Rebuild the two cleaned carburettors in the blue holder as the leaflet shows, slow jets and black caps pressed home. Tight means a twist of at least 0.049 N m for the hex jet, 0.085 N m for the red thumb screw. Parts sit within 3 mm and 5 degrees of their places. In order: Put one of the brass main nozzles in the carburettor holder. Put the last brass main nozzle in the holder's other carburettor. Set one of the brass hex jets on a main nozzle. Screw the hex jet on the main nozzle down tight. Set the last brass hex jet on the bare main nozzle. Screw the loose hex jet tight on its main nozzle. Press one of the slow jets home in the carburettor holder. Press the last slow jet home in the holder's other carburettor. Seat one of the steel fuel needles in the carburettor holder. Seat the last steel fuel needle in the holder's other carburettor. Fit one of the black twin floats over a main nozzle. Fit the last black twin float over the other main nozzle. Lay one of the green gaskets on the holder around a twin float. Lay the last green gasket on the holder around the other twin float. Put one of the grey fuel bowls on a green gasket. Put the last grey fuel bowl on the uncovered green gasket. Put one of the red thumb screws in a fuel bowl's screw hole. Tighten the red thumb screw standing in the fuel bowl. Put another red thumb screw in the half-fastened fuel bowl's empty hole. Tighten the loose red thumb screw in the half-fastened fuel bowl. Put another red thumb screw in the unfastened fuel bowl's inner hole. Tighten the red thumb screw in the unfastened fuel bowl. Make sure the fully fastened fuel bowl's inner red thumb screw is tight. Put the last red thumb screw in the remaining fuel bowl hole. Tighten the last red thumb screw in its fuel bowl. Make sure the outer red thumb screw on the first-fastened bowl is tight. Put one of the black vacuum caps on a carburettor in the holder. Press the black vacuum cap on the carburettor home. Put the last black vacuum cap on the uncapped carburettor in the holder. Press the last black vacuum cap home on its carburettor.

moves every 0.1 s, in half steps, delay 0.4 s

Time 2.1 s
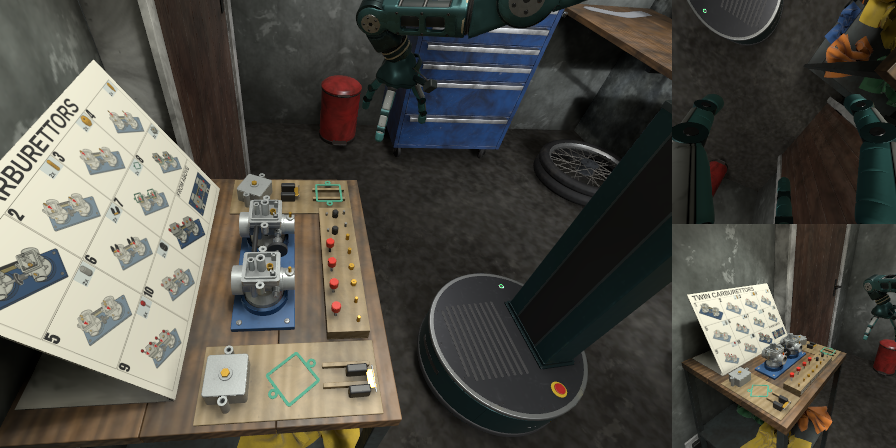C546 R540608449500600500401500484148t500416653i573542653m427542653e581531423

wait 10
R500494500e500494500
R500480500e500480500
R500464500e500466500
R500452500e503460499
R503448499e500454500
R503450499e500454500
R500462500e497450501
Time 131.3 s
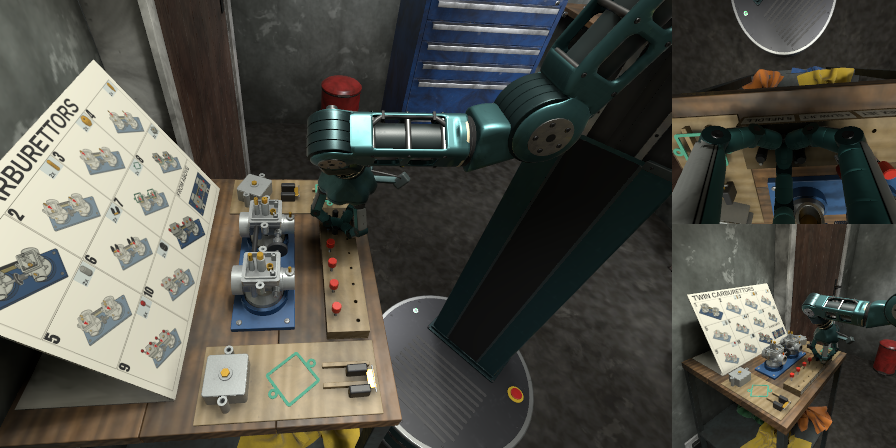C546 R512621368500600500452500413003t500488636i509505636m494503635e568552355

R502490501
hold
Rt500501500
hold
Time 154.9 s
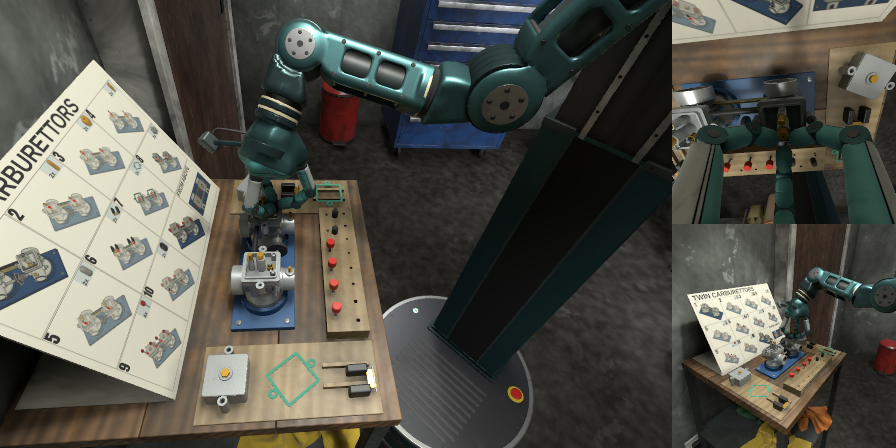C546 R482601359499600500551501586012t500485636i513508636m490506636e557546363

R502488501501432498500
R500496500500420500500
R502502501500420500500
R501502498500430504500
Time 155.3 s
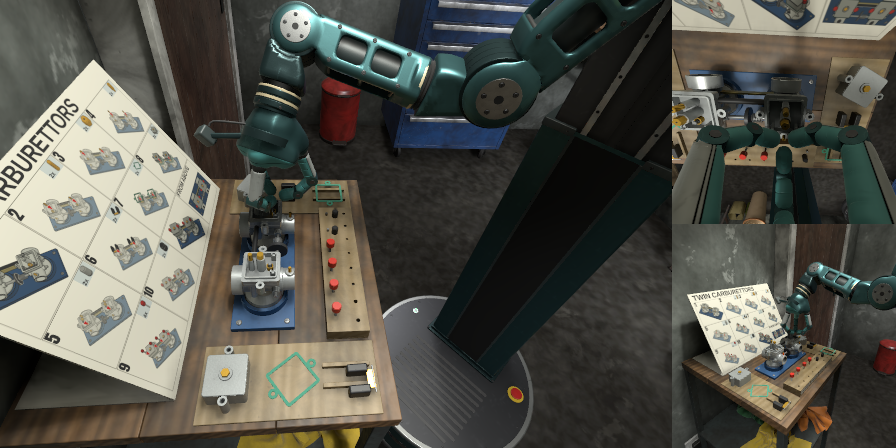C546 R483597360499600500529500596011t500486637i512507636m488507636e553544365

R503502499503446514500
R504502500504462523500
R504502500504478523500
R504500500501490513500
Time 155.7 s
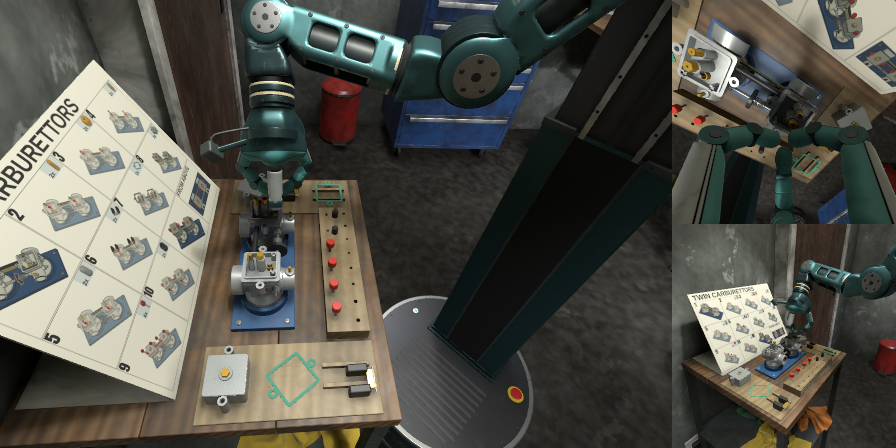C546 R483596360498600500476500597011t500486636i512507636m488507636e545538366

hold
R497500501
hold
hold
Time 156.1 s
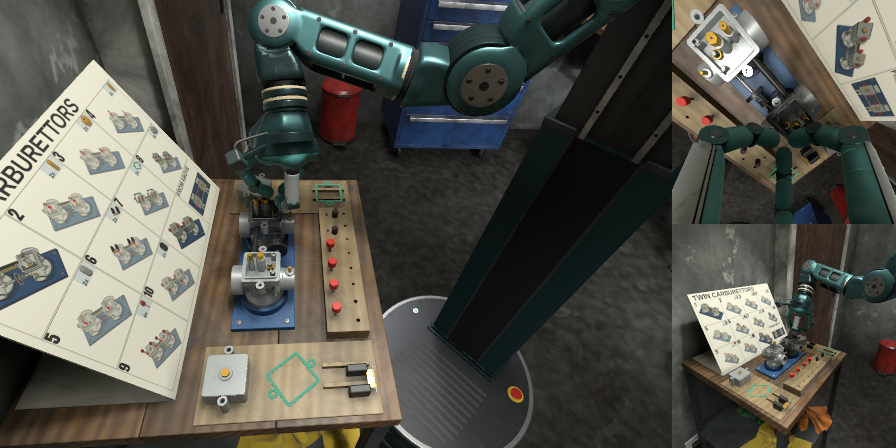C546 R483597359484599500458493591011t500486636i512507636m488507636e550542364

hold
hold
R502490501501500513500t500494500i505503500m495503500
R503482503501502520500t500489500i510506500m490506500
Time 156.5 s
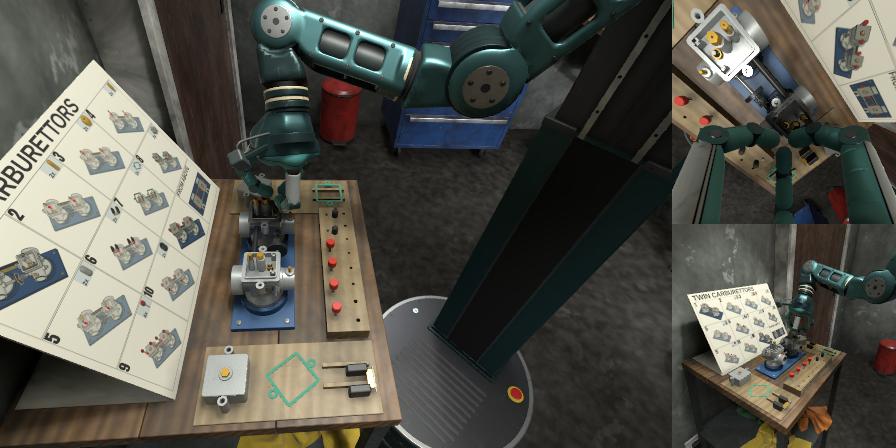C546 R483597360485599500458493591011t500486637i512507636m488507636e550542365

R504488517499512502500t500484501i514508500m486508500
R504502534496526479500t500484504i514508504m486508504
R505518558494542472500t500490503
R506534576493554475500
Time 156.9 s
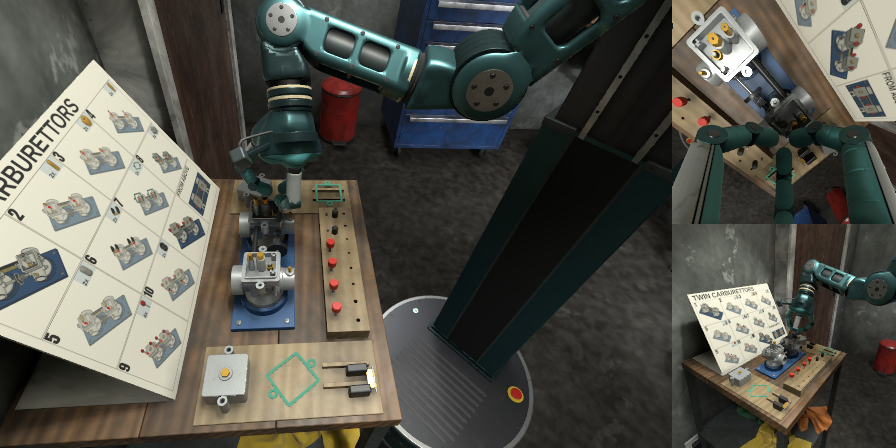C546 R483595360478597501459490591021t500480637i516509636m484509636e553544364

R510552592496568479500t500499501
R514564600499576480500
R516560590501568481500
R512550574503554486500
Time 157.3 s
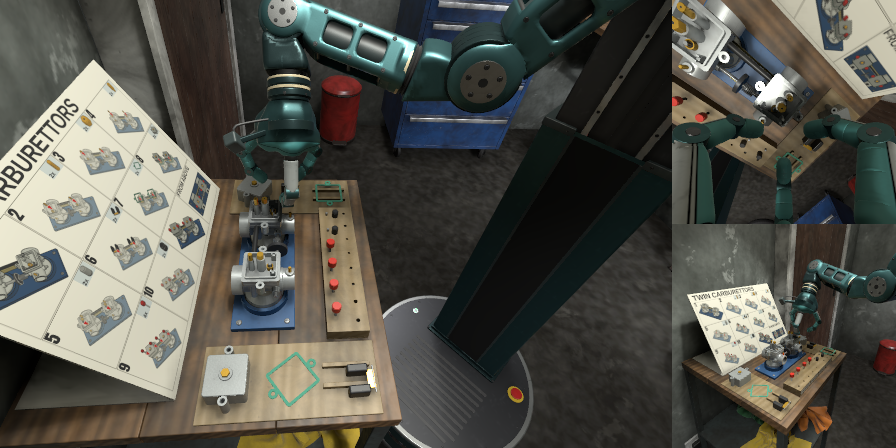C546 R484598370493600501484498599052t500465640i530517640m470517640e549541370

R506536554504540489500
R505526536503528493500
R501512520503514497500
hold
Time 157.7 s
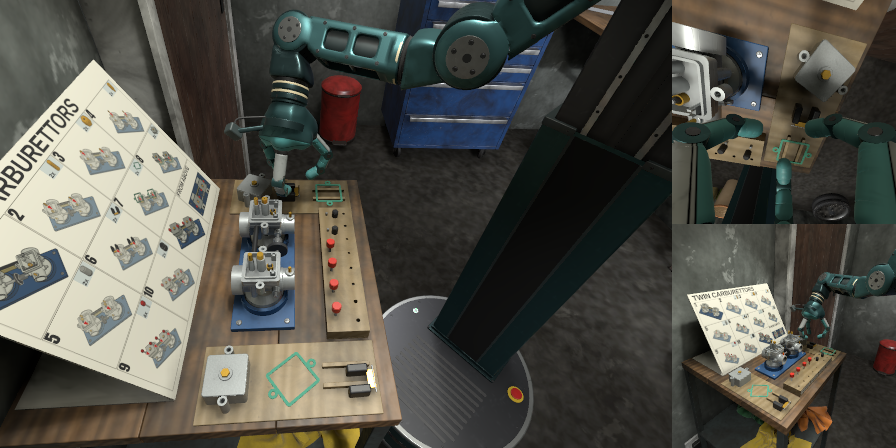C546 R488610388507600500530498595053t500465641i530517640m470517640e548538379

hold
R501500498500500500500
hold
hold
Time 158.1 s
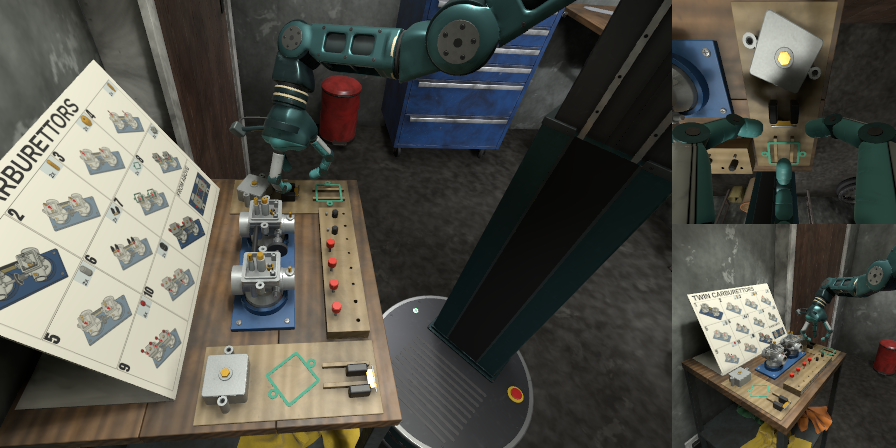C546 R488613394510599501542495590053t500465641i530517640m470517640e546536381

hold
R501518498
R503536499
R503544499
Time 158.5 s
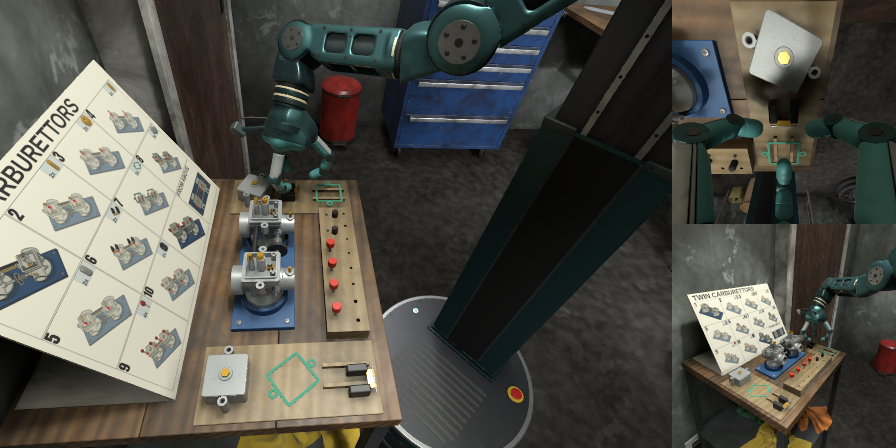C546 R488613393510599501542495590053t500465641i530517640m470517640e546536381

R500536500
R498522499
hold
hold
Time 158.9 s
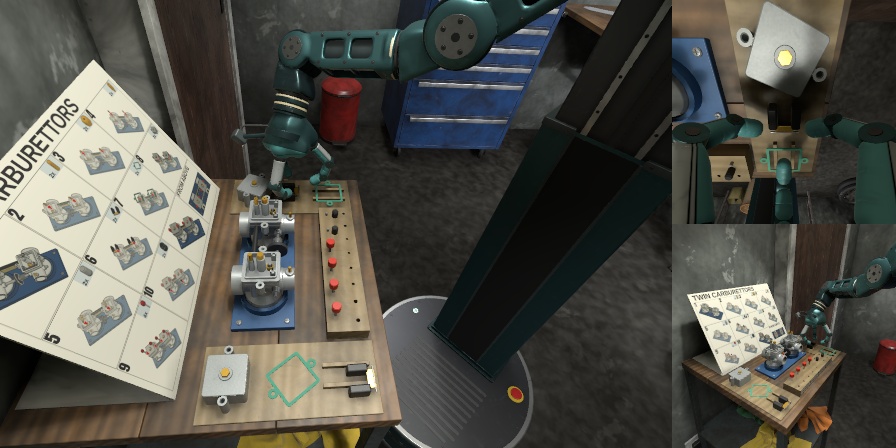C546 R489619393511599501542495590053t500465641i530517640m470517640e544533382

hold
hold
Rt500502497i498499496m502499496
Rt500506495i496498496m504498496
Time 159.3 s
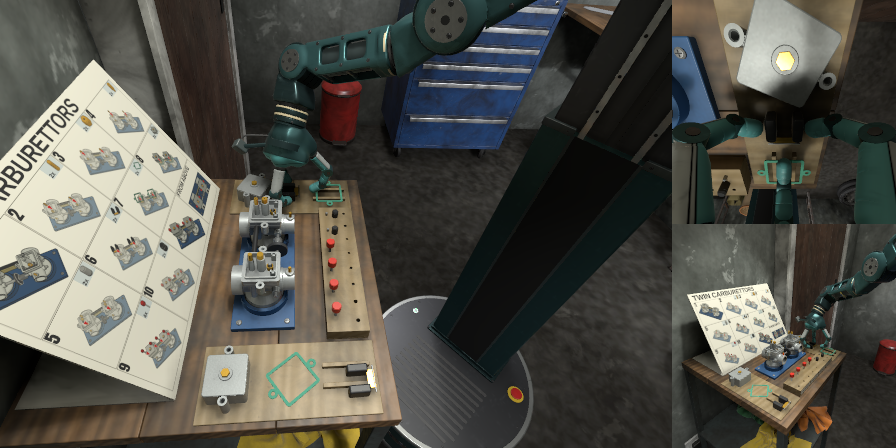C546 R488622393510599501542495591053t500465641i530517640m470517640e541530383

Rt500505496i496498497m504498497
Ri497498499m503498499
Rt500497502i499499499m501500499
Rt500499502i497498499m502499499
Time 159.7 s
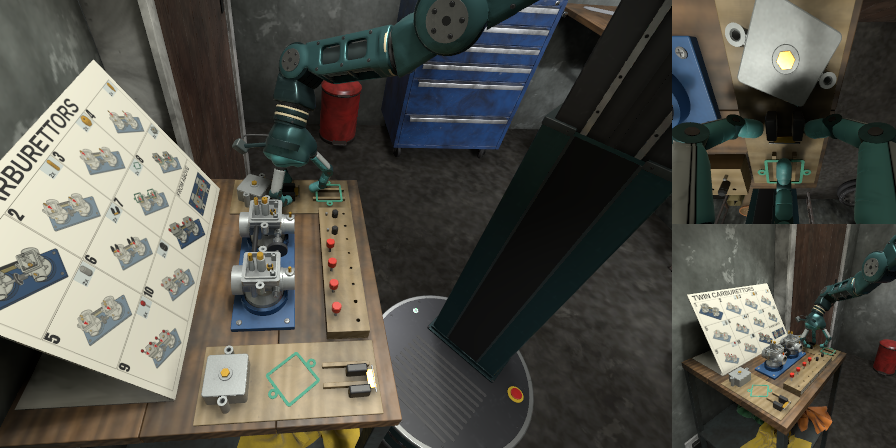C546 R488622393510599501542495590048t500468638i528516637m472516637e541531383

R500498500
R500484500t500504497i497498499m503498499
R499468497t500504496
R496452483
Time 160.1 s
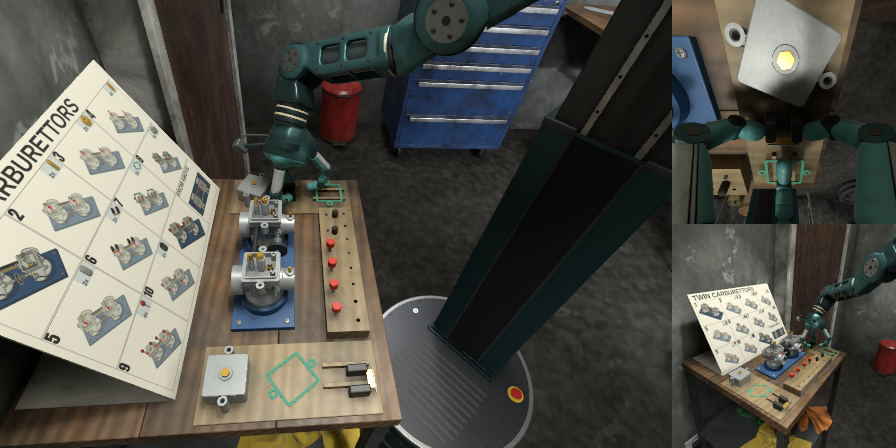C546 R488622393510599501542495590045t500467638i526515636m474515636e541531383

R493438463i497498499
R491426442t500502499
R485416425
R479414408
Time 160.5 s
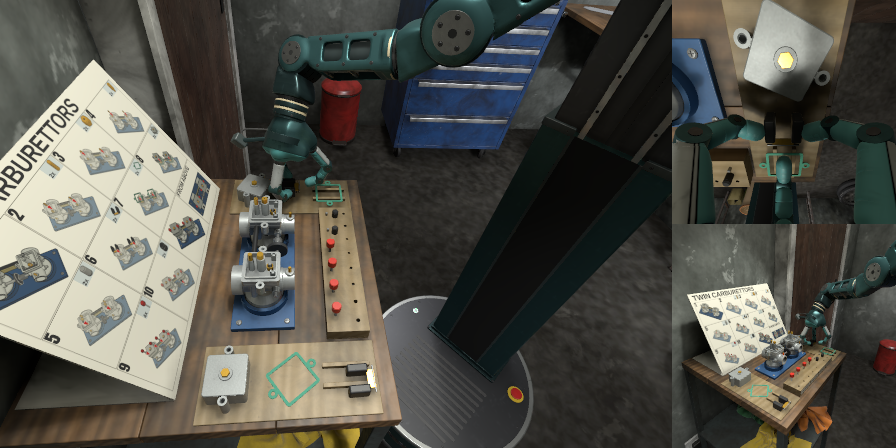C546 R488616392510599501542495590042t500469636i526515636m477513635e546535381

R476416398
R479438408
R482460426
R487480445
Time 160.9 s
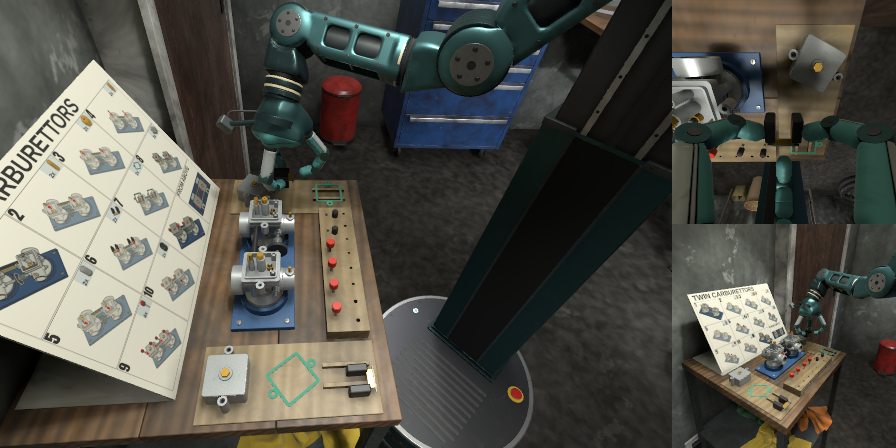C546 R485600378510599501542495590042t500468636i526515636m477513635e549540372

R491492464
R497504481
R500512496
R500510500
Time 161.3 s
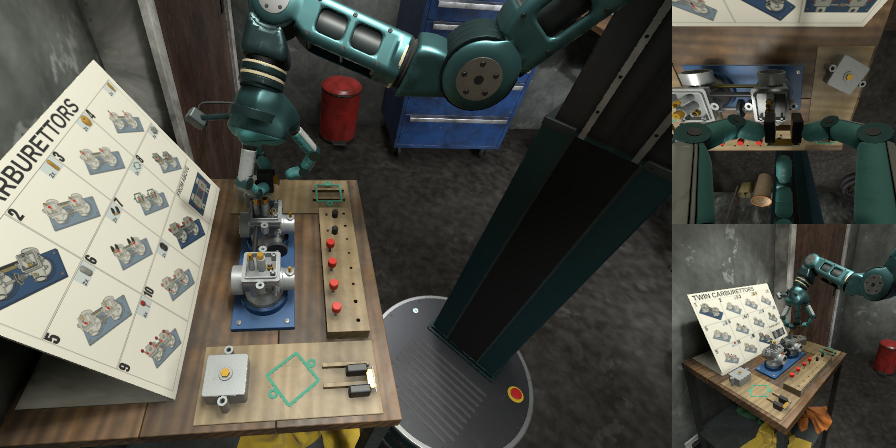C546 R481590362510599501542494590042t500468636i526515636m477513635e547540365

Ri497497499
Ri497497499
R500500500i497497499
Rt500503499i497497499
